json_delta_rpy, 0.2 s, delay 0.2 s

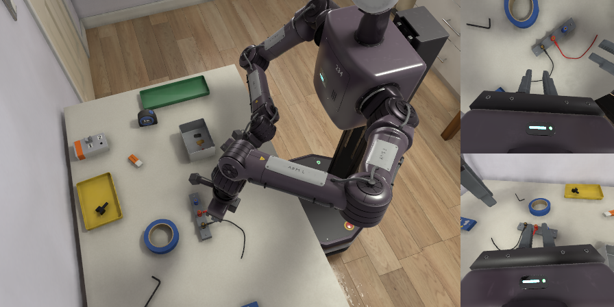R 530 117 152, 82 36 -45, 39 -92 -2, 18. L 565 251 186, 19 -4 -98, -63 -77 -10, 22. Base. Camera 628 682 1199, -13 -52 -85, -96 28 -2

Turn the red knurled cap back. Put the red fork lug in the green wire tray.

{"right": {"position": {"x": 12.9, "y": 16.1, "z": -29.9}, "rotation": {"roll": -1.2, "pitch": 2.1, "yaw": -6.1}}, "left": {"position": {"x": 17.1, "y": -26.6, "z": -31.4}, "rotation": {"roll": 0.8, "pitch": 3.8, "yaw": -3.0}}}
